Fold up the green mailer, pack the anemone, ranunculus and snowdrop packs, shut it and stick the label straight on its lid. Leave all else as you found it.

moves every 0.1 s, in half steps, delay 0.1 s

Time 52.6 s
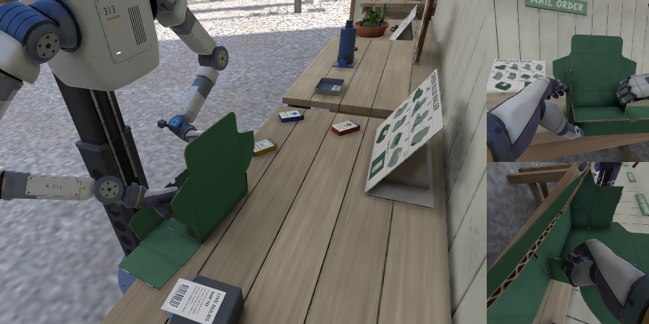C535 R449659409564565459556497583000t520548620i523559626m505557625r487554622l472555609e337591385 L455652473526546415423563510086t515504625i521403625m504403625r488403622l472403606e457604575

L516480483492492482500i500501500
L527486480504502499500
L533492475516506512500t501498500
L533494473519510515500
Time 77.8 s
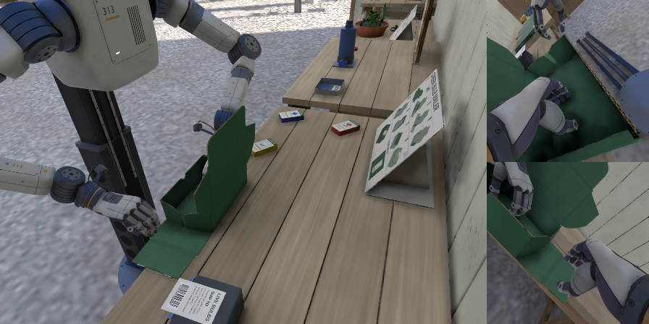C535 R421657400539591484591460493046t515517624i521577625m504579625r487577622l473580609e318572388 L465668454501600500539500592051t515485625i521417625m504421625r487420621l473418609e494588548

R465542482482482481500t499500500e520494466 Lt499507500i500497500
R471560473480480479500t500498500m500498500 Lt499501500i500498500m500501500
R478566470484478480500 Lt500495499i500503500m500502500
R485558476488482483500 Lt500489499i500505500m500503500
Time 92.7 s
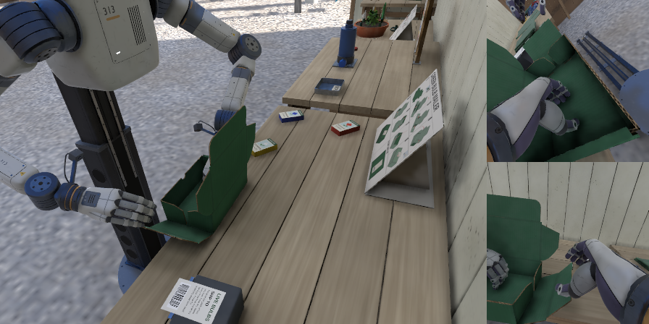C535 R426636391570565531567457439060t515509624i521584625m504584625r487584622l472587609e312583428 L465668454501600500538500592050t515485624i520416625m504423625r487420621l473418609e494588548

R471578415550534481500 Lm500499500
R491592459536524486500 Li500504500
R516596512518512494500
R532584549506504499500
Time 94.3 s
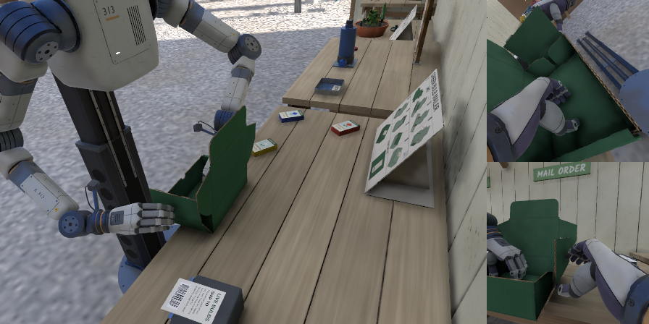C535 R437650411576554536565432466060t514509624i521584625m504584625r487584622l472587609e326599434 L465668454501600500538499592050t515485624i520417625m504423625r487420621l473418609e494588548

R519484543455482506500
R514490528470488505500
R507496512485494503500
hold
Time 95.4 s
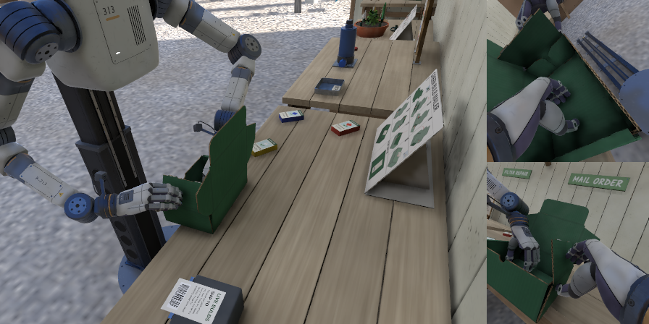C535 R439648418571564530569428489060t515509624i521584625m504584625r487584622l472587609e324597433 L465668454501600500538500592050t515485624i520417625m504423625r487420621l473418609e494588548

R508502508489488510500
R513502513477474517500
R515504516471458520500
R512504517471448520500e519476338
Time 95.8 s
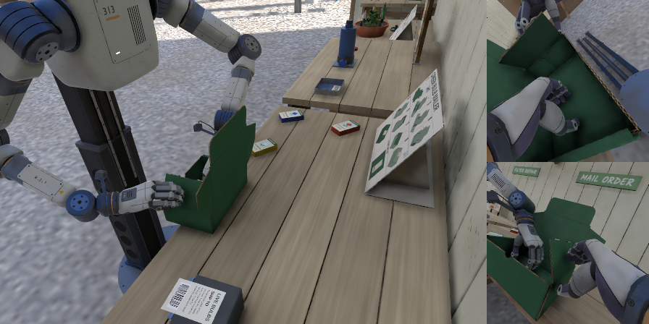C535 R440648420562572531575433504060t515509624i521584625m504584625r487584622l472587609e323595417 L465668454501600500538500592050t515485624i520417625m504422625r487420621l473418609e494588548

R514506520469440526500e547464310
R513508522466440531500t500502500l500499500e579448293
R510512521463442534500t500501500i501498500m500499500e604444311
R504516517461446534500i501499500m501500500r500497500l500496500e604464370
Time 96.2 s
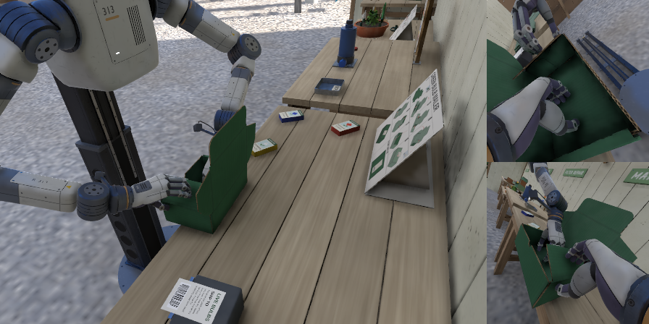C535 R441650424535588533574453547061t515509624i521585625m504585625r487584622l472586609e337586379 L465668454501600500538499592050t515485624i520417625m504423625r487420621l473418609e494588548

R500518516458448531500t501509500i500496500m500498500r500495500l500495500e590498433
R499520514457452527500
R498522508462458522500t501510500i499495500m500496500r500496500l500497500
R499522504467464517500t501510499i500495500m500495500r500497500l500497500
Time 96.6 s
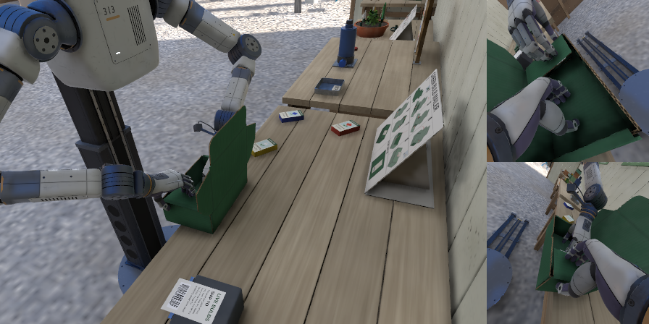C535 R439653426509599513558485580054t515513624i521581625m504584625r487580622l472581609e352588370 L465668454501600500539500592050t515485624i520417625m504423625r487420621l473418609e494588548

R500524500474470512500t501510499i500495500m500494500r500497500l500497500
R499524498481478510500t500511499i500494500m500494500r500496500l500496500
R497526495488484507500t500510499m501494500r500496500l500496500
R497526495490490506500t500505500r500495500l500496500
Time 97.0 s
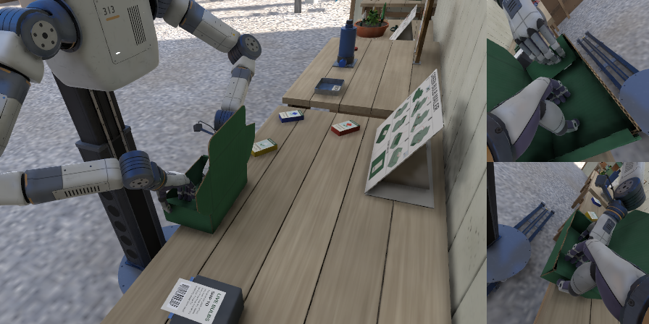C535 R439657425500600496543503590041t516521624i521576625m503578625r487575622l472577609e359592371 L465668454501600500538500592050t515485624i520417625m504423625r487420621l473418609e494588548

R499518498t500504500i500496500m500496500r500496499l500496500
Rm500497500r500496500l500496500
Rt500504500i500496500m500497500r500497500l500496500
Rt500505499m500497499r500497500
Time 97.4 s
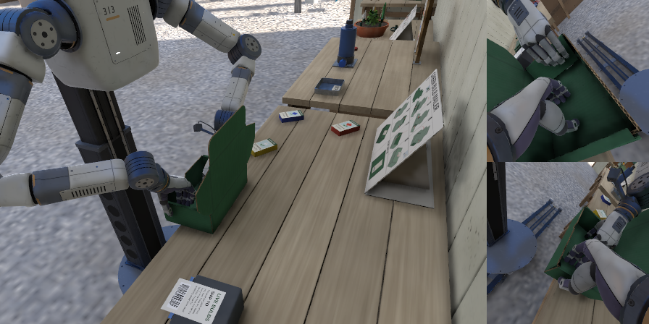C535 R438659425498600493540507592035t515523624i520573625m504574625r487570622l472572609e360593372 L465668454501600500538500592050t515485624i520417625m504423625r487420621l473418609e494588548

Rt500506499i500496499m500497500r500497500l500498500
Rt500507499i500495499m500497500r500497500l500498500
R502504499t501508498i500495499r500498499
R501504496509500498500t501510498i500495499r500498499
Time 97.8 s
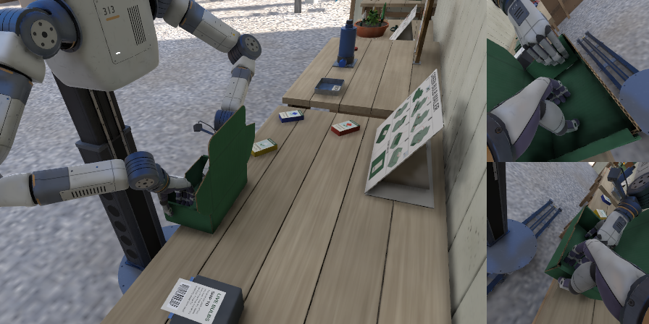C535 R438660425498600493540507592032t515524624i520570625m504571625r487568622l472569609e360593372 L465668454501600500538500592050t515485624i520417625m504423625r487420621l473418609e494588548

R499502494515500495500t501511498i500494499m500497499r500498499l500499500
R500502492514500493500t501512498i500494499r500499500
R499500494512502494500t501511498i500493499m500496499r500498500l500499500
R499502494511502496500t501512497i500492498m500496499l500498500
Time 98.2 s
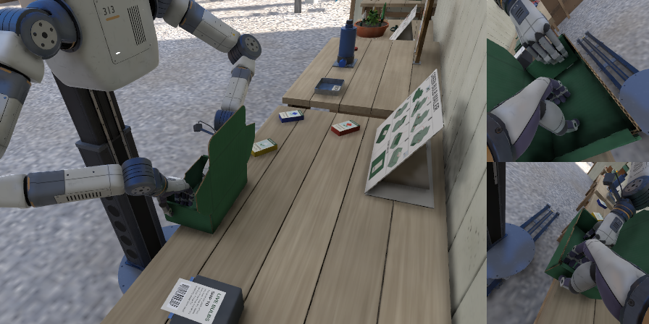C535 R438660424501600500539499592026t515528624i521569625m504569625r487567621l472568609e358590370 L465668454501600500538500592050t515485624i520417625m504423625r487420621l473418609e494588548

R499502494511500496500t501512497i500491498m500495499r500497499
R500500492514500495500t502513496r501497499l500498500
R500500492514500493500t502513496i500492498m500496499
R498500491514500495500t502514496i500492498m500496499r500499500l500498500
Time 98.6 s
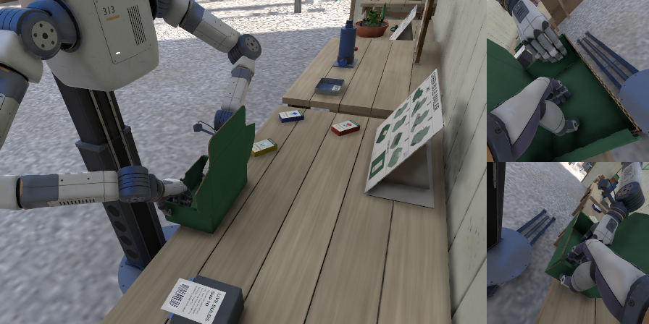C535 R437660422504600508540491591018t515533623i521565624m504566624r488565621l472566609e356588369 L465668454501600500538500592050t515485624i520417625m504423625r487420621l473418609e494588548

R500498492514500495500t502513496i500491498m500496499r500499500
R500498492512500494500t502514496i500490497m500495499r500498500
R499498494510500494500t502515495i499488496m500494498r500497499l501498500
R501496494509500496500t502516495i499487496m500493498r500496499
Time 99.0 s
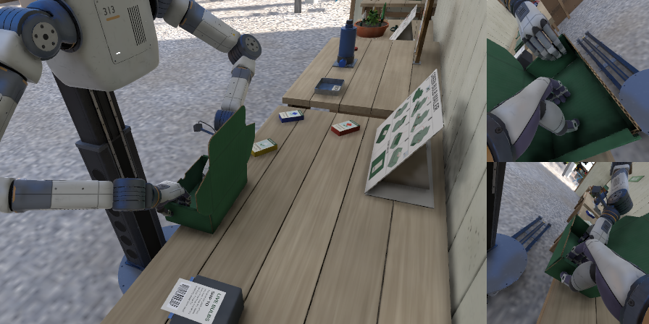C535 R437659422508598517539481590015t515535622i521565625m504565625r488565621l472564609e354587369 L465668454501600500539500592050t515485624i520417625m504423625r487420621l473418609e494588548

R501496494509502496500t503517494i499486496
R501496494507502497500t503518494i500485496m501492498l500498500
Rt503520492i500484495m501491497r500496499
Rt504521492i499483495m501490497r500495499
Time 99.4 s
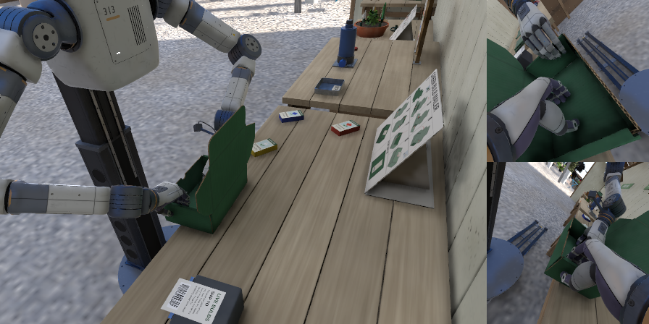C535 R437659422510597522539476589014t515536623i521564625m504565625r487565621l472564610e353587370 L465668454501600500539500592050t515485624i520417625m504422625r487420621l473418609e494588548

Rt504523491i499482494l500497499
Rt504524490m500489496r501495498
R501498496502500499500t504526489i499481493r501494498
R499498494507500497500t504527488i499480492m500488495
R499498494512500494500t504528487r500495498
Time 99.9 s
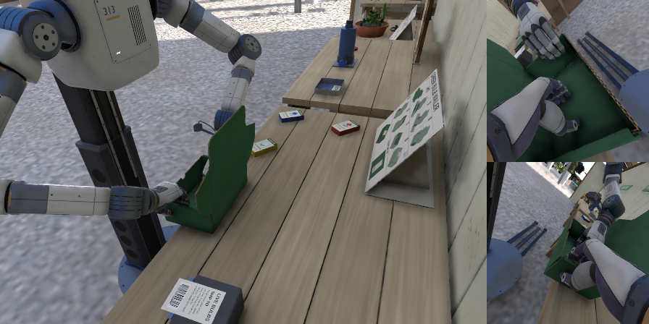C535 R437659422511597524538474589013t515535623i520563626m504564626r488563621l472563609e353587370 L465668454501600500539500592050t515485624i520417625m504422625r487420621l473418609e494588548

R499498494514502495500t505529487i500479492
R499496494514502495500t505530486
R501496494514502495500
R501496494512502494500t505532485i497478491m501487495r501494498
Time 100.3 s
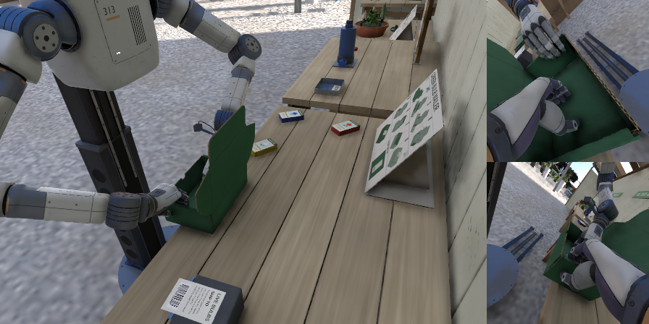C535 R437659421514594532537465586013t516535623i523563626m504563626r487564621l472564609e352589372 L465668454501600500539500592050t515485624i520417625m504422625r487420621l473418609e494588548

Rt505533484
R501496496
hold
hold
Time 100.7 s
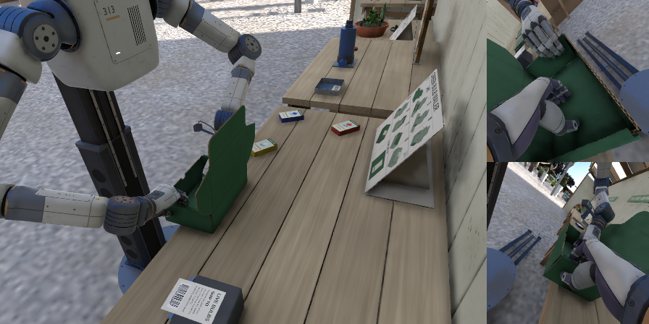C535 R436659421515593534537463585011t515536623i519561625m504562626r488563621l472564609e351589372 L465668454501600500539500592050t515485624i520417625m504422625r487420621l473418609e494588548

hold
R506498501493502503500t505527487i501483493m500491495r500496499
R506500508484502508500t502511496i501494498m500497498r500498500l500499500
R507508512472500514500t500499500i499501500m500501500r500501500l500501500
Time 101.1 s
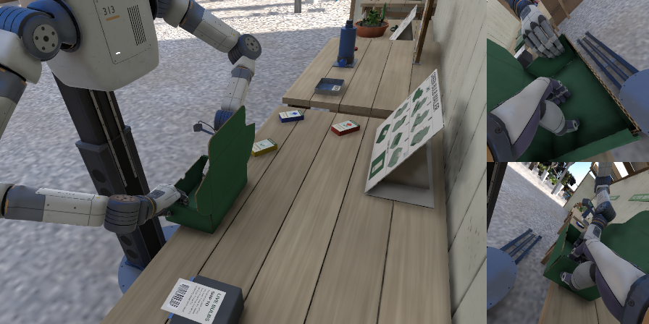C535 R437659422513595529537468587011t515535623i521561625m504561625r488562621l472563609e352588371 L465668454501600500539500592050t515485624i520417625m504423625r487420621l473418609e494588548

R507516514463500518500t500498500i499504500m500504501r500504500l500504500
R507524514454500520500t500498500i499504500m500504501r500505500l500505500
R508522510454502520500t500499501i502500500m500495500r500496501l500494500
R507514504468502513500t501507499i502495499m500496499r500493501l500493500
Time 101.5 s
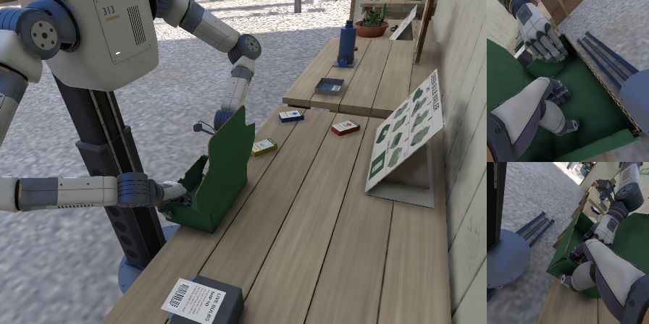C535 R437662423501600501539499592020t515530624i520565625m504564626r488565621l472566609e359590369 L465668454501600500539500592050t515485624i520417625m504423625r487420621l473418609e494588548

R503506497t502524492i501487496m500493497r500493500
R500504492500500500500t504538482i499482493m500491495r500494498
R499502487509500498500t505540479i499481492m500490495r501493497
R498500489514500495500t505538481i499481493m500490496
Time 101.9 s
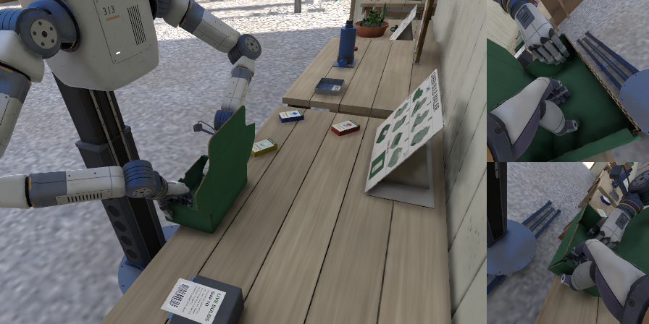C535 R437663422500600497540503592010t515536623i521560624m504561624r487560622l472560609e359590369 L465668454501600500538500592050t515485624i520417625m504423625r487420621l473418609e494588548

R500496492518500494500t505534482m500491496r501493498
R503492497521500490500t504530484i499484493m501492497r500496499l500499500
R503492497521502490500t504530484i499482493m501490497r500495498l500498500
R502492499514502493500
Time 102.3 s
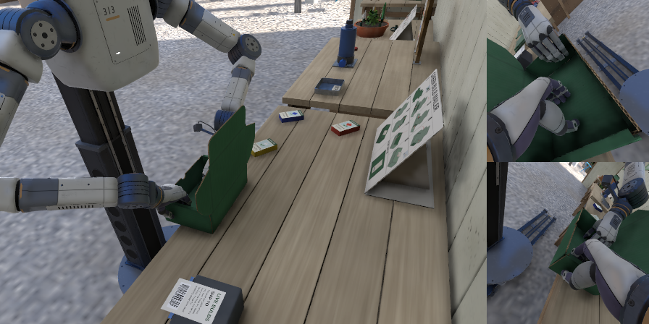C535 R436663421505599510539489591004t515540622i519558624m504558624r487559622l472560610e357587368 L465668454501600500539500592050t515485624i520417625m504423625r487420621l473418609e494588548

R504492499t505531484m500490496r501494498l501496499
hold
hold
hold
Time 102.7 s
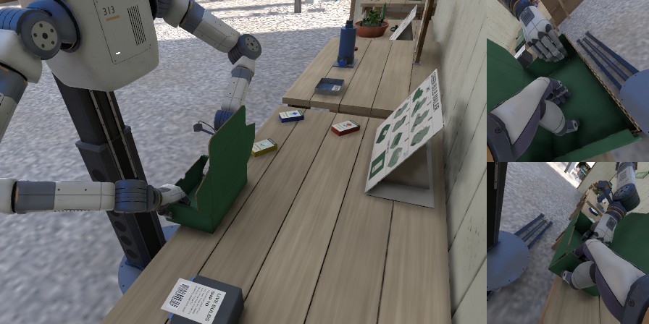C535 R436663421506599512539487591003t515539623i518557624m504558625r488558622l472559609e356587368 L465668454501600500538500592050t515485624i520417625m504423625r487420621l473418609e494588548

Rt504526488i502487495m501492496r500495498
Rt503520492i502490497m500494497r500496498l502497499 L502524511
R504496501493500503500t502516494i502492497m500495497 L501506506t500497500i501503501m500498501r500499500
R504498501486500505500t501514495i500493498m500496498r500497499l501498499 L498482500t500494501i501507501m500505501r500506500l500505500
R504500501482500506500t501512496i500495498r500498499l500499500 L502460492500500500500t500490500i501513500m500510500r500512500l500511500
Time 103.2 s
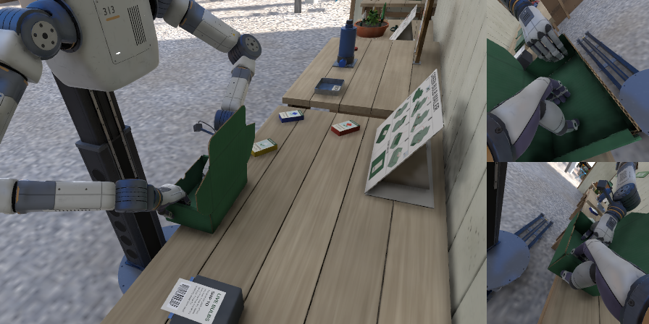C535 R437662421504599510539490592004t515538623i521557625m504558624r487558621l473559609e358588368 L465668454501600501538499592048t515483624i521418625m504422625r487420621l473418609e494587548

R500504502484498507500t501510496m500497498 L508444481496498501500t500491500i500512500m500507500l500511500
R498504501488498506500t500509497 L511438478495498503500t500496500i500505500m500505500r500505500l500504500
Rt499508497i500494498 L510436474493498504500t500497500i500504500m500503500r500502500l500503500
Rt499507498i500495498r500501500l500499500 L506440464491500502500i500501500m500502500
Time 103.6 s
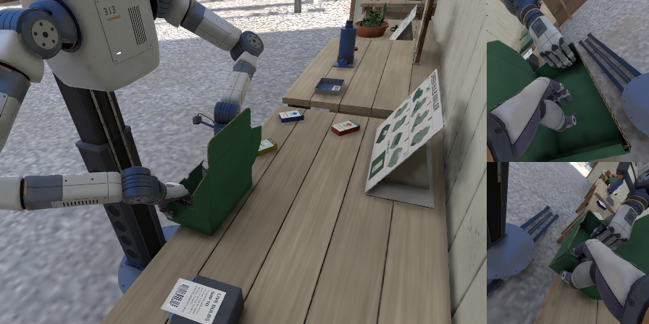C535 R437662421501600500538500592005t516538623i521559625m504558624r487557621l473558609e359589368 L466657450499600498537502593029t515475625i521430625m504431625r487431621l473429610e497584548

L498448454489500502500t500493498i500504499m500502499e511490478
Rt499507498m501498499 L487458443485502501500t500498500i500501500m500501500e506498464
Rm501497499 L478470437486504499500t500501500i500501500
L474480434486504499500
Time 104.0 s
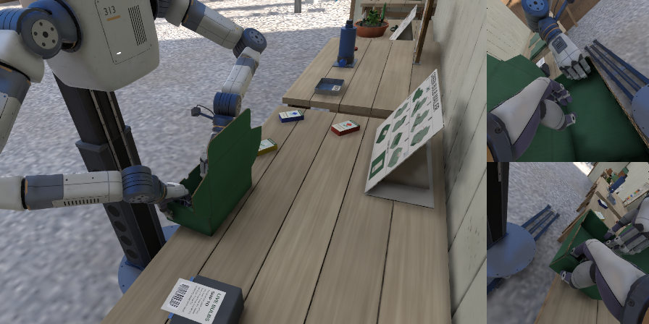C535 R437662421500600500538500592005t516538623i521559625m504558624r487558621l473557609e359589368 L465647440498600490538510592022t515471624i521433625m504434625r487432621l473430610e498583542

L472488434486504499500
L470496433490502500500
L470504435494502499500
L474508443496500499500
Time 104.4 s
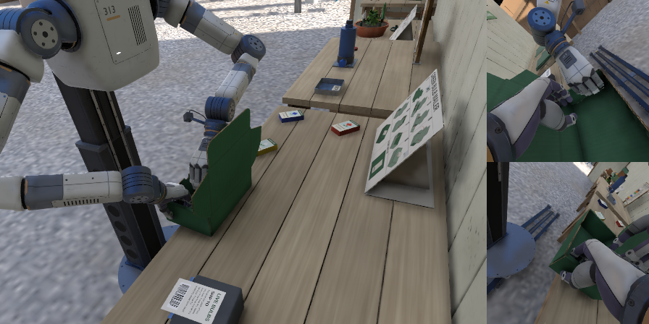C535 R437663421500600500538500592005t516538624i521559625m504557624r487558621l473557609e359589368 L460645427499599483540516590025t515473624i521433625m504434625r487432621l473430610e496587531

L481510457
L489506475
hold
hold
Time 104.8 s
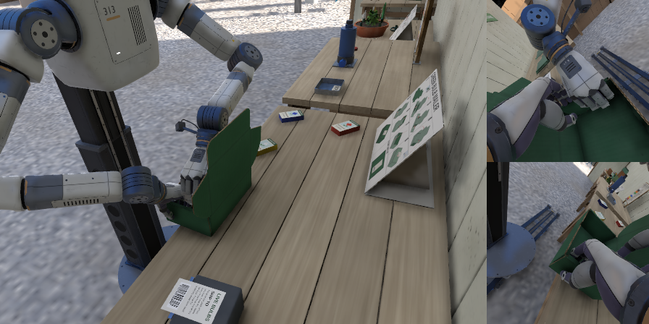C535 R437663421500600500538500592005t516538624i521559625m504557624r487558621l473557609e359589368 L456646419499598482540517590025t515473624i521433625m504434625r487432621l473430610e494590526

hold
hold
hold
R496500501
hold
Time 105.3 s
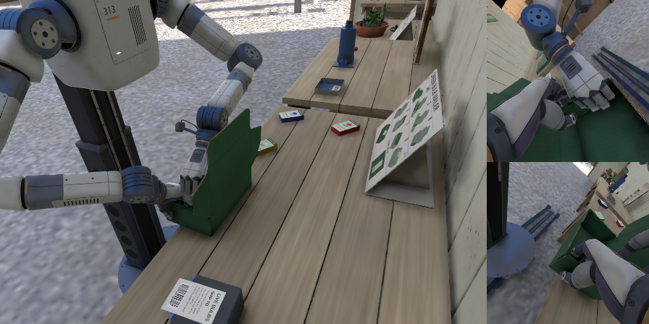C535 R437663421500600500538500592005t516538624i521559625m504557624r487558621l473557609e359588368 L456646419499598481540517590025t515473624i521433625m504434625r487432621l473430610e494590526

hold
hold
L497508493500510500500
L497514487500518500500
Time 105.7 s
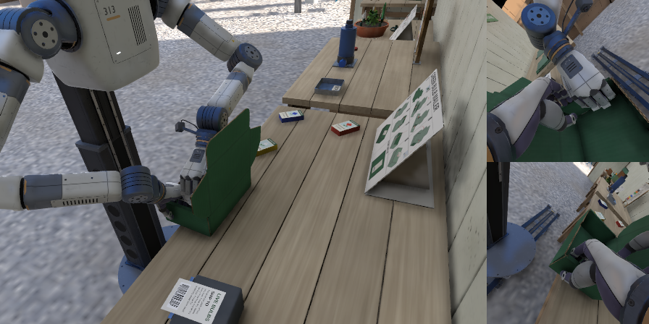C535 R436663421500600500538500592005t516538624i521559625m504557624r487558621l473557609e359588368 L456647419499598481542517589025t515473624i521433625m504434625r487432621l473430610e494589525

R500500500 L499518487500514500500
L501520496
L501524504
Ri499496499 L504528509m500499500
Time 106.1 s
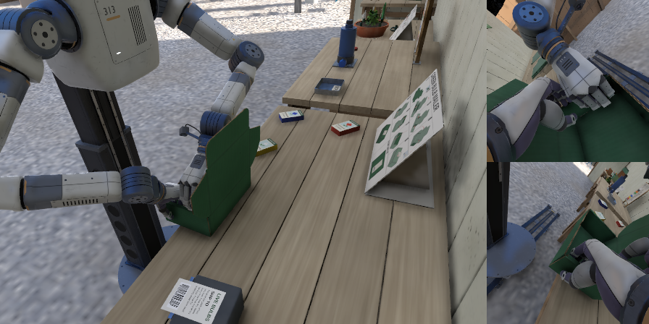C535 R436663421500600500538500592005t516538624i521559625m504557624r487558621l473557609e359588368 L456649417497598481547518586024t515473624i521433625m504434625r487432621l473430610e495587522

L506540512
R502502500 L507550512i500501501m499498500
L507556514m499498501
L508564516i500502501
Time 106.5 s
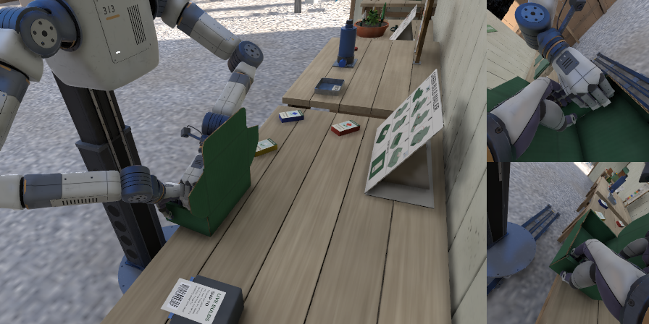C535 R436663421501600499538500592006t515537624i520558625m505557624r487558621l473557609e359588368 L456650417496597477547523585025t515473624i521432624m504434625r487432621l473430610e495587523

R502502499i500497499 L510568517i500502502
L510570517i501503502m500498501
Li501504502
R503502495t501509497 L505504495500500500500
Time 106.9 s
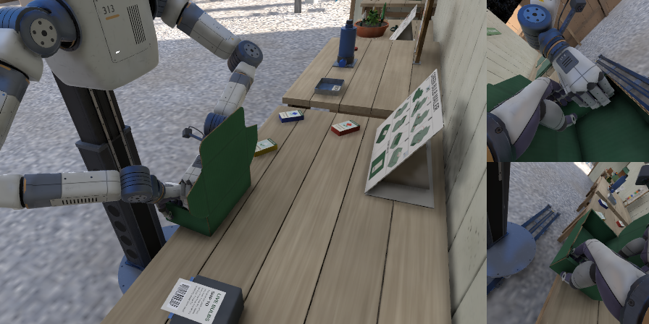C535 R436663422501600499538500592006t515536624i520558625m505557624r487558621l473557609e359588368 L456650418494597474547525585027t515473624i521430625m504432626r487432621l473430610e495588524

Lm501500500
L500506490502500499500i501507500m500501499
Ri500496499m500497499 L500506498i500502500
Lm500501500
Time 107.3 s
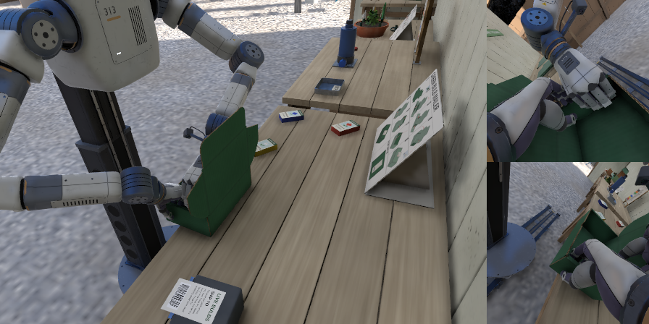C535 R436663421500600500538500592005t515538623i520559625m505558624r487558621l473557609e359588368 L456650417493596474547526584024t515473624i522436626m504433625r487432621l473431610e495588524

R502502499t500507498m500496498 L501506502t500503500i500497500m500497500r500497500l500497500
L505484515507496497500t500515500i500483500m500485500r500487500l500485500
L506456534511492498500t500525500i500468499m500476500r500478501l499477499
L519446568517484498500i499474499m500479500r500481500l500481498
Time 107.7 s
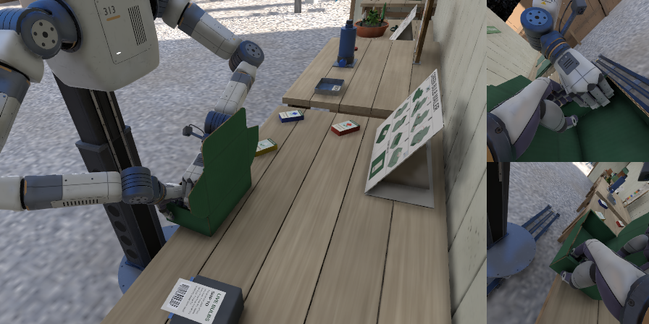C535 R437663421500600500538500592005t515538623i521559625m504557624r487558621l473557609e359588368 L457646420495597477545522587052t515486625i521419627m504419625r487420622l472416610e496587528

L534464600523478497500i499488499r500487500
R507502497 L545482622528474496500l500497499
R516502493 L549486624528474496500i500502500
R535502483 L556486620523472497500
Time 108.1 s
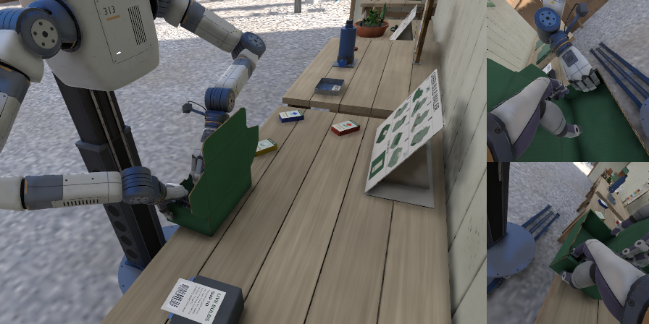C535 R438663421500600500538500592005t515538624i521559625m504557624r487558621l473557609e360589368 L465640443499600493530506595076t515499624i521407626m504408625r487407622l472406608e497583546

R551502475 L567486616517472498500e499452609
R569502469 L576484612510470500500e492444613
R582502464 L586482608504470501500e484438613
R592502460t502508498 L586484605502472500500
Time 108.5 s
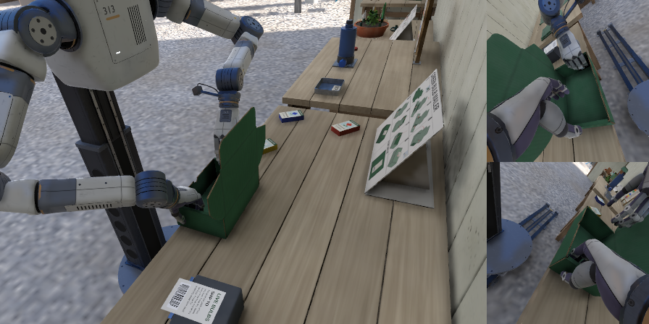C535 R450663415500600500538500592005t515537624i521558625m504557624r487558621l473557609e369593369 L479637466500600501510499600076t515499624i521408625m504407625r487407622l472406608e496573569

R594502456 L586486605502472500500
R594502456 L581486609502478500500
R592502458498498500500 L575488616500484500500
R580502463 L571490619500490500500
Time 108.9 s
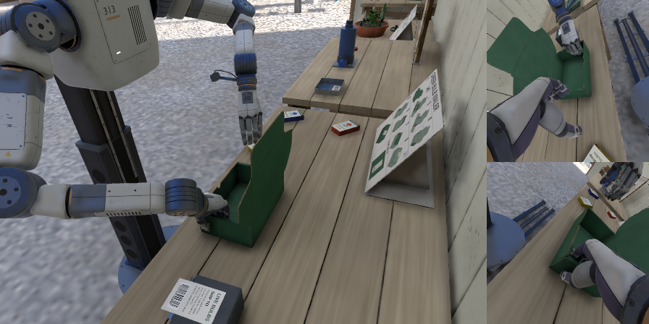C535 R469663406500600500538500593005t515538624i521558625m504557624r487558621l473557609e385597372 L495634488500600502494498600076t515499624i521408625m504407625r487407622l472406608e488559589

R569502467 L566492622500494500500
R551502477 L564492622502496500500
R534502485t501506498i500497499m500497499 L561492623502496500500
R516502492t501503499i500499499m500499499 L562490621
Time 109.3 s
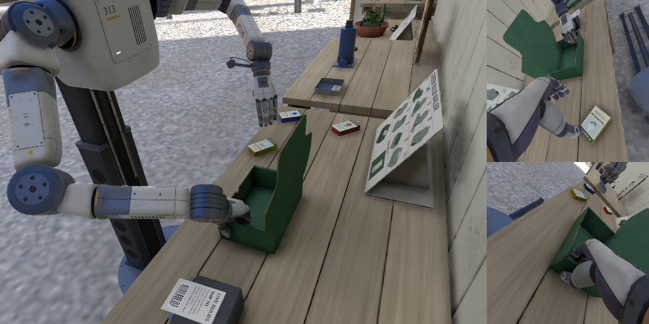C535 R480663402500600500537500593005t515537624i521558625m504558624r487558621l473557609e395597373 L508632513500600502490498599076t515499624i521408625m504407625r487407622l472406608e477547602

Rt500499500i500501500m500501500r500501500l500501500 L562490621500498500500
Rt500497500i500503500m500503500r500503500l500503500 L562490621500498500500
R500500500t500499500i500501500m500501500r500501500l500501500 L564492622500496500500
R500472500t500498500i500502500m500502500r500503500l500503500 L564492622
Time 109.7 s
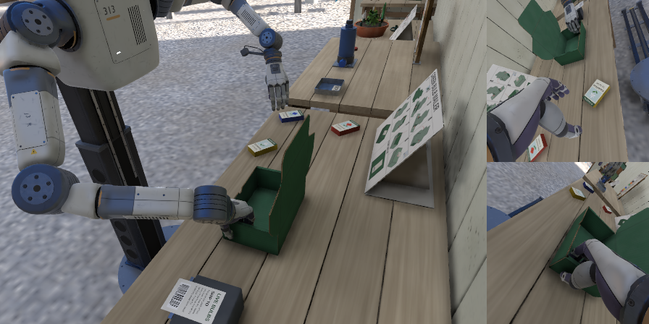C535 R481663401500600499537501593010t515535624i521561625m504560624r487560621l473559609e396597374 L521630538500600502488498599076t515499624i521408625m504407625r487407622l472406608e469540608

R500434500t500495500i500504500m500504500r500504500l500508500 L562492621500498500500
R497404493507512489500t500483500i500516500m500516501r500516501l500518500 L562490621500498500500
R493398486515528479500t500483500m500516501r500515501l500516500 L561492623500496500500
R487414476524544467500r500512500l500512500 L553492607
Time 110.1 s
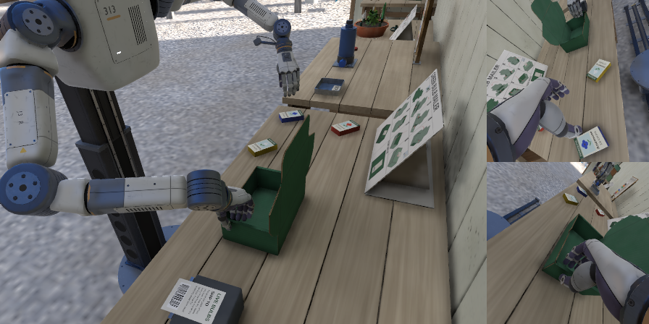C535 R481647400507600503544494589036t515522624i521573625m504573625r487573622l473575610e389593368 L533628562499600501486499599076t515499624i521408625m504407625r487407622l472406608e468538609

R486436472530556458500t500494500i500504500 L543492586502498499500
R486458470533560454500 L525496551
R486468470533562454500e379516542 L511498521
R486474470531564454500
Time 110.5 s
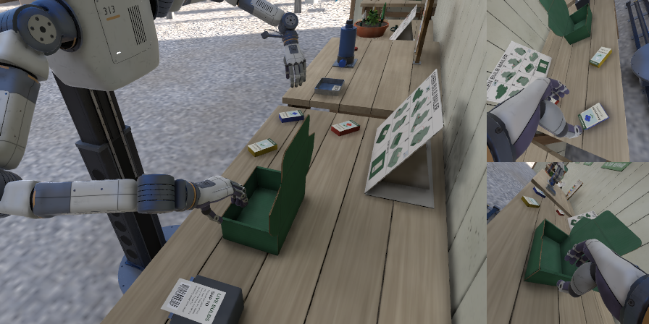C535 R479636395539591515568460562046t515516624i521577625m504577625r487578621l473580610e365593370 L539627574500600502485498599076t515499624i521408625m504407625r487407622l472406608e469539608

R486478470531568456500
R486476464528572461500 L500502500
R488474462526574469500
R497470470521558480500e465474490
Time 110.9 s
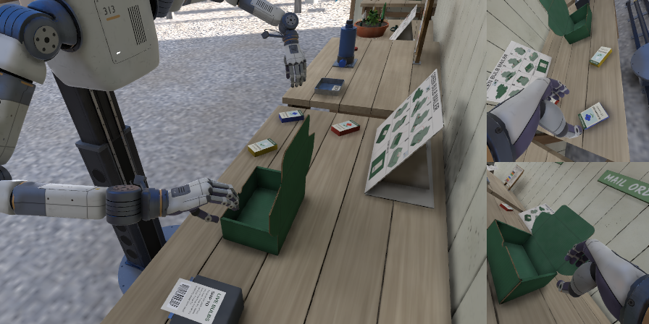C535 R478630388567574505573433517046t515516624i521577625m504577625r487578621l473580610e348599386 L539627574500600502485498599076t515499624i521408625m504407625r487407622l472406608e469539608

R497480479514540493500e495428417
R495490476508530502500
R493498478506528508500
R498490483505526505500
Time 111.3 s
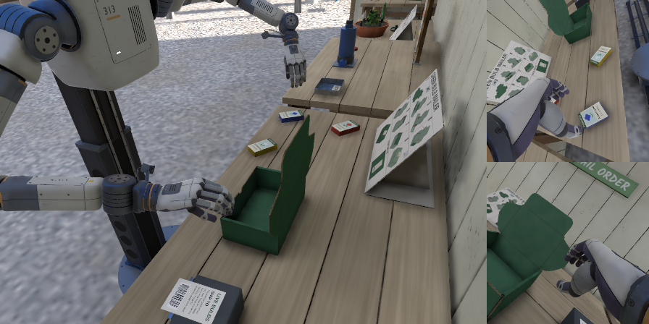C535 R477627383568573495573432494046t515516624i521577625m504577625r487578621l473580610e349587372 L539627574500600502485498599076t515499624i521408625m504407625r487407622l472406608e469539608

R497486485505524505500
R500482484506526508500
R501474471510534519500
R503468462511542531500
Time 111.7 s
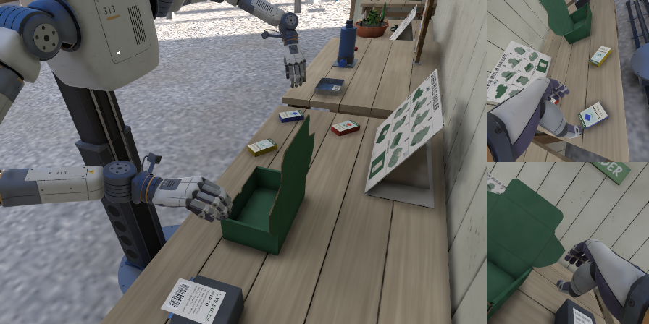C535 R477623379561578486574437476046t515516624i521577625m504577625r487578621l473580610e353582366 L539627574500600502485498599076t515499624i521408625m504407625r487407622l472406608e469539608

R501470459512544538500
R500472465510540537500
R498480475508530529500
R498488489505516515500
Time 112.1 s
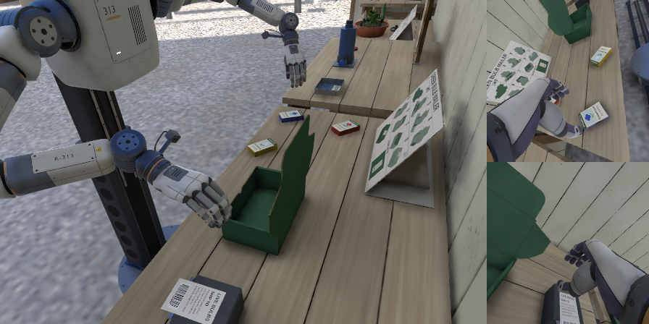C535 R476618372536590478577457452046t515516624i521577625m504577625r487578621l473580610e363580361 L539627574500600502485498599076t515499624i521408625m504407625r487407622l472406608e469539608

hold
hold
hold
R500504498 L500504500
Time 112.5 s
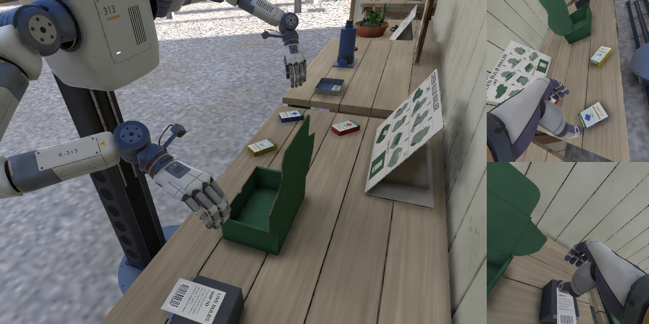C535 R476617372534591478577460450046t515516624i521577625m504577625r487578621l473580610e364580361 L539627574500600502485498599076t515499624i521408625m504407625r487407622l472406608e469539608

R500516498e501510496 L500516500e500514500
R500534500e501528496 L500532500e500532500
R500550500e500544498 L500548500e502546499
R502556500e500552502 L500558500e505550497
